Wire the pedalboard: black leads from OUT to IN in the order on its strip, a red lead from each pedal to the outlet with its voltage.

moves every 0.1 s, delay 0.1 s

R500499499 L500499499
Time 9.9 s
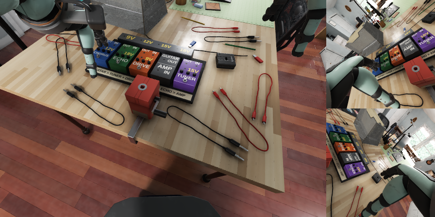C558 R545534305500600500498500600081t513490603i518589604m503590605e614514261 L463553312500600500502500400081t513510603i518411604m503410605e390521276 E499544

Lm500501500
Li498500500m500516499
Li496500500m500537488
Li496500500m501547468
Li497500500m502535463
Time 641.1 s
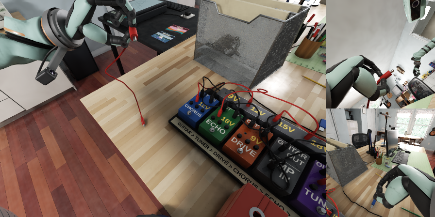C551 R624547288451577542565500576000t514534590i516544591m506537557e619528180 L485529309591541499459590511001t516470591i515452591m505462552e376527274 E516538

L518528495514502507500t501484491i504515489e511505519
L519527495514502507500t502482489i504517487
L521524496514502506500
L524521497514502506500
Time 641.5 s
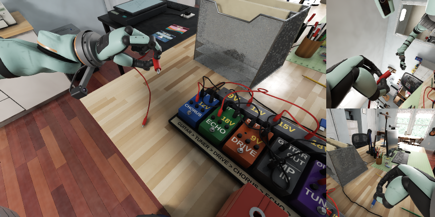C551 R624546288451577542566500576000t514534590i516544591m506537557e619528180 L493542307587549506452581532000t516470590i515452591m505462552e380529282 E516538

L527518496514502506500t501483489
L529515496513502505500
L531514496513502505500
L531514497513502506500
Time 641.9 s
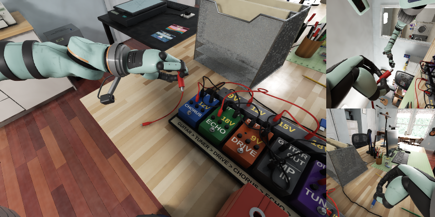C551 R624546288451577542566500576000t514534590i516544591m506537557e619528179 L505552307583554514447569550000t517470590i515452591m505462552e389532293 E516538

L530514497514502506500
L530514496514502505500
L531514496513502505500
L530514496513501506500
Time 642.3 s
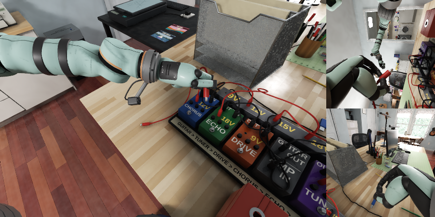C551 R624546288451577542566500576000t514534590i516544591m506537557e619528179 L520559306579557523444552564000t516470590i515452591m505462552e402532302 E516538

L530514496514501506500
L530514497514502505500
L530514497513502505500
L530515496513502506500
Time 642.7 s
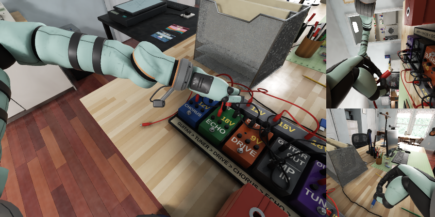C551 R624546288451577542566500576000t514534590i516544591m506537557e619528179 L534566305575557533443533575000t516470590i515452591m505462552e417528309 E516538

L530515496514502506500
L530514496513501505500
L526512497512501505500
L520509497510501504500
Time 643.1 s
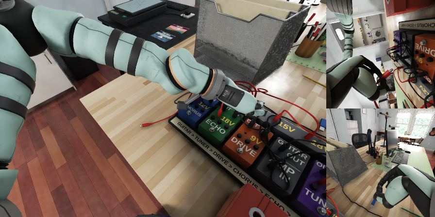C551 R624546288451577542566500576000t514534590i516544591m506537557e619528179 L548573304572556542443512581000t516470590i515452591m505462552e436523310 E516538

L510504498505501502500
L502500499t501485491i504516488
Lt500489495i503512492
Lt499493497i502509494
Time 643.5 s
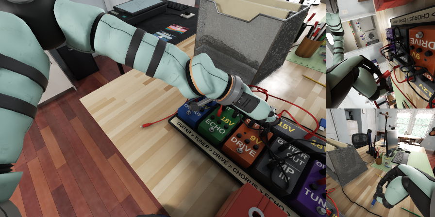C551 R623546288451576542565500576000t514534590i516544591m506537557e619528179 L553576303570554546444503583000t516470590i515452591m505462552e444521310 E516538

hold
L500499499501500500500
L503501499502500501500
L504501499503500501500
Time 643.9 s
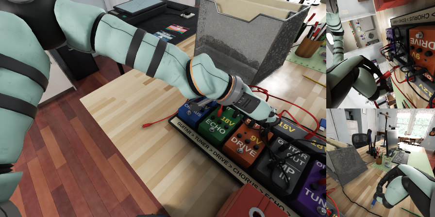C551 R624546288451577542565500576000t514534590i516544591m506537557e619528179 L554576303570554546444502583001t516470591i515452591m505462552e444521310 E516538

L502500499
L500499499
hold
hold
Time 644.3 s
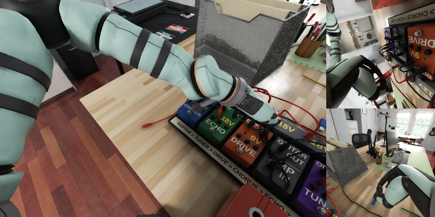C551 R624546288451576542565500576000t514534590i516544591m506537557e619528179 L555577303570554547444499583001t516470591i516452591m505462552e447520309 E516538

hold
hold
R497501498500498498500 L499502499
R494504497500496496500 L499506499501500499500
R489507495500494493500 L499510500503500497500
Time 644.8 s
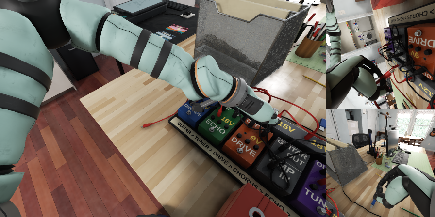C551 R623547288452577542565499576000t514534590i516544591m506537557e619528179 L555578303570554547444500583001t516470591i516452591m505462552e447521309 E516538

R485511494500491490500 L499514500504500496500
R482515492500488486500 L498517500504500496500
R480518490500486484500 L498518500504500497500
R478520489500485484500 L499516500503500497500
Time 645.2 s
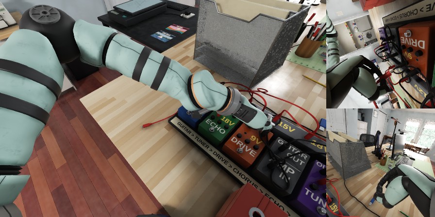C551 R618553285459584536553490584000t514534590i516544591m506537557e618529176 L555584304572548550444498583001t516470591i516452591m505462552e446531312 E516538

R478520489500485484500 L499513499502500498500
R478520489500485484500 L499511499
R478519490500485484500 L499510499
R480517491500487486500 L499509499
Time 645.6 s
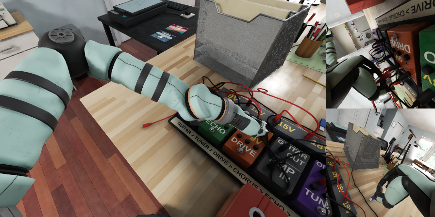C551 R609563281474592528529479594000t514534590i516544591m506537557e616530172 L556591304573544551444497583001t515470591i516452591m505462552e445539314 E516538

R483514492500489489500 L499508500
R488509494499492492500 L499506500
R493505496499495495500 L499503499
R496502498
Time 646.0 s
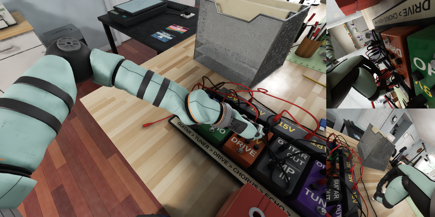C551 R603570278487596525509476597000t514534590i516544591m506537557e616530171 L556595304573544551444497583001t515470591i516452591m505462552e445544314 E516538

hold
L499499499
hold
hold
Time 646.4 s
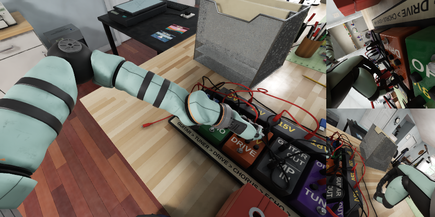C551 R602571277488596524506477597000t514534590i516544591m506537557e616530171 L556596304573544551444497583001t515470591i516452591m505462552e445544314 E516538

hold
hold
R498498500
hold
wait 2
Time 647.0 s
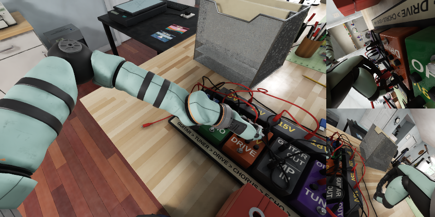C551 R602571278488596524507477597000t514534590i516544591m506537557e616530171 L556596304573544551444497583001t515470591i516452591m505462552e446544314 E516538

L498501499
L498504499
L499504499
L499503500
L499503500
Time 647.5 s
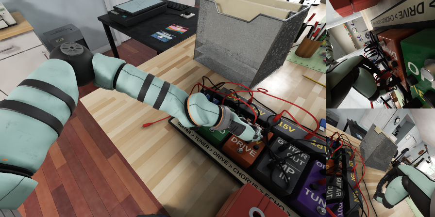C551 R602571277488596524507477597000t514534590i516544591m506537557e616530171 L556598304573544551444497583001t515470591i516452591m505462552e445546314 E516538

L499503499
L498502499
L498501499
L498501498
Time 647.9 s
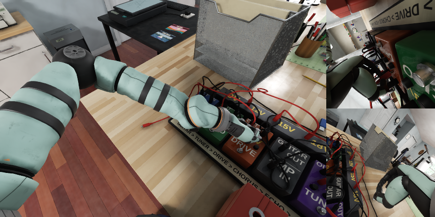C551 R602571277488596524507477597000t514534590i516544591m506537557e616530171 L555599304573544551444497583001t515470591i516452591m505462552e445548314 E516538

R499499499500500499500 L498501498t500490495i502511493
L498501499t501488494i503512492
Lt502487493i503514491
L498500500t503485491i503515489
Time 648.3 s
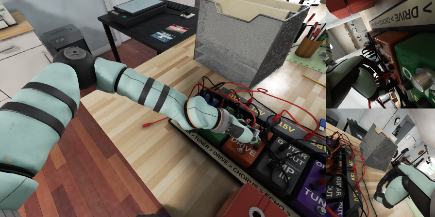C551 R602571278489596524506477597000t514534590i516544591m506537557e616530171 L555600304573544551444497583001t514470590i516452592m505462552e445548314 E516538

Lt504483490i504517487
hold
hold
L499499500
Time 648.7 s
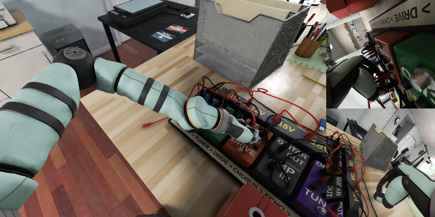C551 R602571277489596524506477597000t514534590i516544591m506537557e616530171 L555600304573544551444497583001t514470590i515452592m505462552e445548314 E516538

L500499501
hold
L500500500
hold
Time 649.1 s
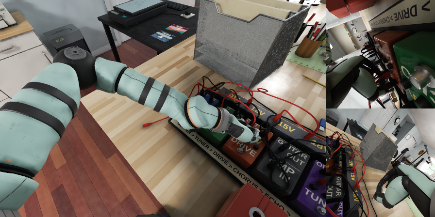C551 R602571277489596524506477597000t514534590i516544591m506537557e616530171 L556600304573545551444497583001t514470590i515452592m505462552e445548314 E516538

L499501499
L498501499
R499498500 L498502499
hold
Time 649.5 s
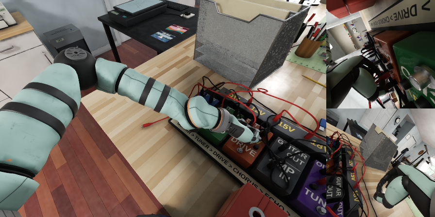C551 R602571278489596524506477597000t514534590i516544591m506537557e616530172 L556600304573544551444497583001t514470590i515452592m505462552e446549315 E516538

hold
L497501499
L495501499
L495501499
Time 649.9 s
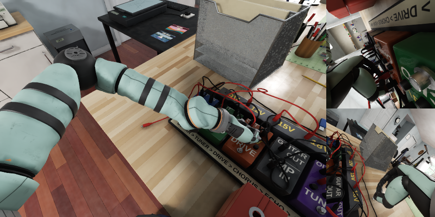C551 R602571278489596524506477597000t514534590i516544591m506537557e616530172 L555600304573544551444497583000t513470590i515452592m505462552e445549314 E516538

L495501499
L496502499
L496503500
L496504500
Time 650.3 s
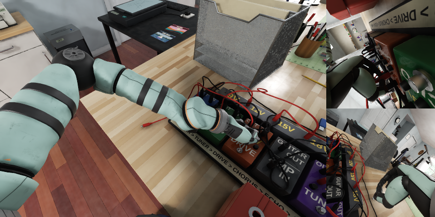C551 R602571278489596524506477597000t514534590i516544591m506537557e616530172 L554600304574544551444497583000t513470590i515451592m505462552e444549315 E516538

L497504500
hold
hold
hold
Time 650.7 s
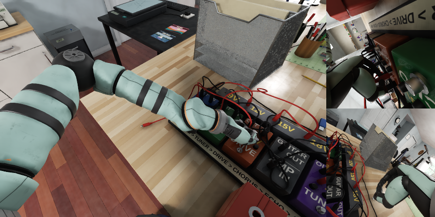C551 R602571278489596524506477597000t514534590i516544591m506537557e616530172 L554601304574544551444497583001t512470590i515451592m505462552e444550315 E516538

hold
hold
L498503502t506480488i505520484
Lt507477484i506523479
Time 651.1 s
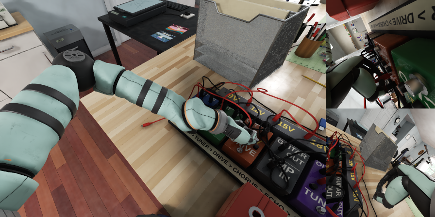C551 R602571278489596524506477597000t514534590i516544591m506537557e616530172 L554601304574544551444497583001t513470590i515451592m505462552e444550315 E516538

L498504503t507476484
L498505503t507476483
L497506503
L497507503
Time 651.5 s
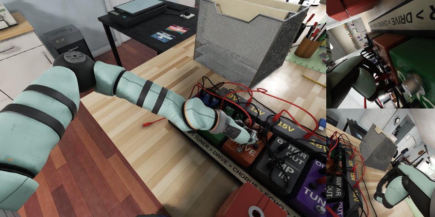C551 R602571278489596524506476597000t514534590i516544591m506537557e616530172 L554602304574544551444497583000t513469590i515451592m505462552e444551315 E516538

L497508504t506476482i506524480
L497509504
hold
hold
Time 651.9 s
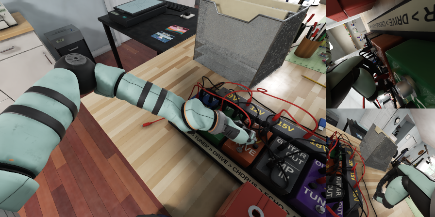C551 R602571278489596524506477597000t514534590i516544591m506537557e616530173 L554603305574544551444498583000t512468589i515450592m505462552e443552315 E516538

hold
L498503501
L499501500
L499499501
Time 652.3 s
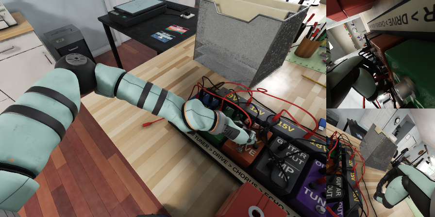C551 R602571278489596524506477597000t514534590i516544591m506537557e616530172 L554603304574544551444498583000t512468590i515450593m505462552e444552315 E516538

L499497501
L498496500
L498496500
L498496500
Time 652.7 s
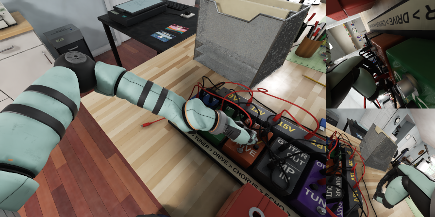C551 R602571278489596524506477597000t514534590i516544591m506537557e615530171 L554602304573545551444497583000t513468590i515450592m505462552e444551314 E516538

hold
hold
hold
hold
hold
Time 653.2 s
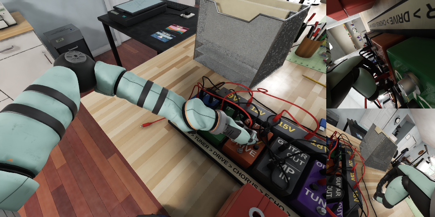C551 R602571277489596524506477597000t514534590i516544591m506537557e615530171 L554602304573544551444497583000t514468590i515450592m505462552e444551314 E516538

L498496499
L498495499
hold
hold
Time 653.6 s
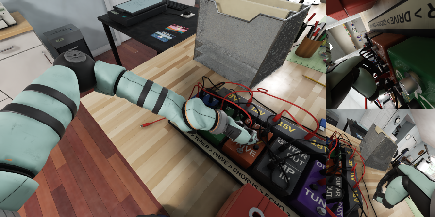C551 R602571277489596524506477597000t514534590i516544591m506537557e615530171 L554602304573544551444497583000t514468590i515450592m505462552e444550314 E516538

hold
hold
hold
L498499500
L497502501
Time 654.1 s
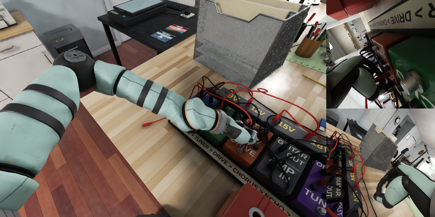C551 R602571277489596524506477597000t514534590i516544591m506537557e615530171 L554601304573544551444497583000t514468590i515450592m505462552e444550314 E516538

L496504501
L496505501
L496506502
L496506503
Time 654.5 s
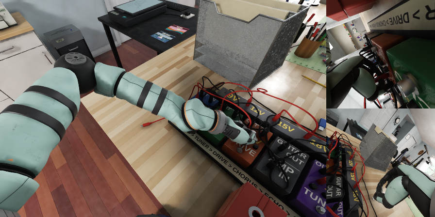C551 R602571278489596524506476597000t514534590i516544591m506537557e616530172 L554602304574544551444497583000t512468590i515450593m505462552e444552315 E516538

L496506503
hold
hold
hold
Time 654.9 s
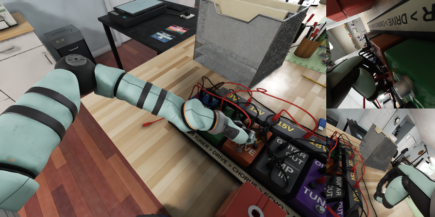C551 R602571278489596524506477597000t514534590i516544591m506537557e616530173 L554603305574544551444498583000t512467589i515449593m505462552e443553315 E516538

hold
L497503502
L498501502
L498499501
L499497501
hold
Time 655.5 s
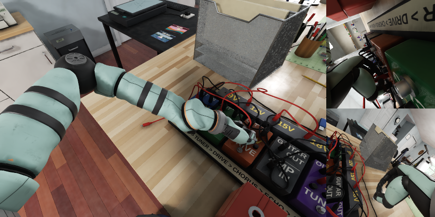C551 R602571278489596524506477597000t514534590i516544591m506537557e616530172 L554603304573545551444498583000t512467590i515450593m505462552e444552315 E516538

L498498500
hold
R498498499
Lt504482487i505520485
Lt501493496i501508496
Lt500501500i500500501
